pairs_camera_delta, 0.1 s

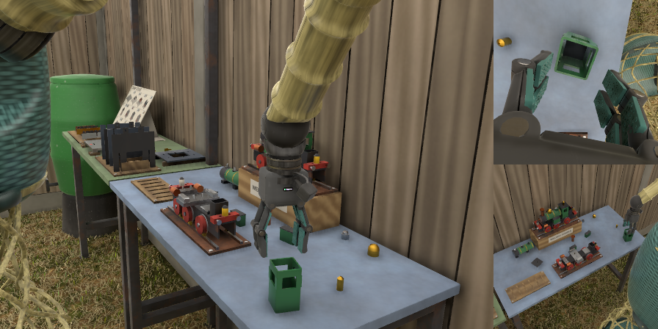R 65 150 832, -2 96 27, -97 5 -24, 66. Base. Camera 484, 2 -97 -26

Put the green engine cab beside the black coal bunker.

position x=+9 y=+10 z=-13 rotation rx=-0.6 ry=+0.3 rz=-0.3 | base forward=+0 left=+0 turn_left=+0.0
